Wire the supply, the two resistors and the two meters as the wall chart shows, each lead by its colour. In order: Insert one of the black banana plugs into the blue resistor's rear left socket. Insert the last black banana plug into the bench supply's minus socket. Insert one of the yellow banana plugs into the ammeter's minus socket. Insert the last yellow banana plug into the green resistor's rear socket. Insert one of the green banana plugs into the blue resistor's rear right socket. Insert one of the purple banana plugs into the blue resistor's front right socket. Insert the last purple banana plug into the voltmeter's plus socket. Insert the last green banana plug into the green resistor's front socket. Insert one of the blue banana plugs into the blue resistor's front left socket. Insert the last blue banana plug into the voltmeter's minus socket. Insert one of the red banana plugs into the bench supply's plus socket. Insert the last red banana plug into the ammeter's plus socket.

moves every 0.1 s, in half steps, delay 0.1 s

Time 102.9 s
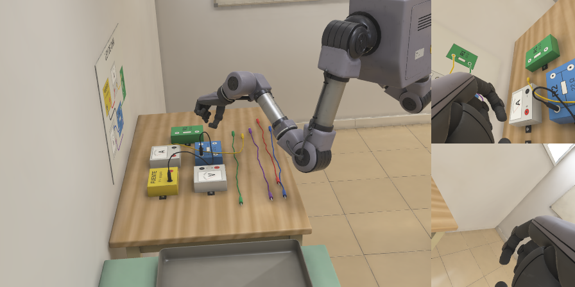C525 R609677794492598520444479580011t516528608i523565609m505544574r489540566l473538559e671683717 L482680673462592491553514417010t515471608i522436609m505456574r489460566l473462559e559682610

L511490489
L503496498498502501500
hold
hold
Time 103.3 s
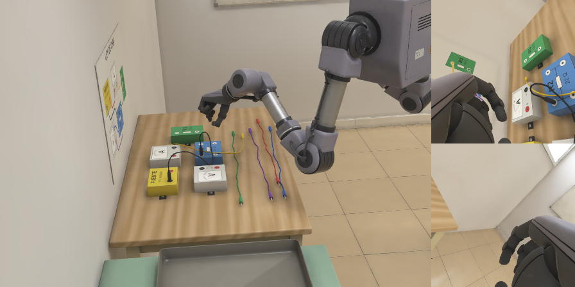C525 R609677794492598520444479580011t516528608i523565609m505544574r489540566l473538559e671683717 L484678670458590489549512414010t515471608i522436609m505456574r489460566l473462559e561682607

B500500501
B501501510
B503503525
B505504541
B507506555
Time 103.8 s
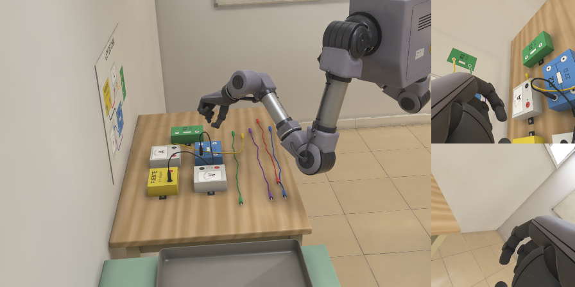C525 R604677793492598520442479578011t516528608i523565609m505544574r489540566l473538559e668683718 L483678666459590488552512415010t515471608i522436609m505456574r489460566l473462559e562682605

B508507564
B509507568
B509507571
L500500500 B508507567
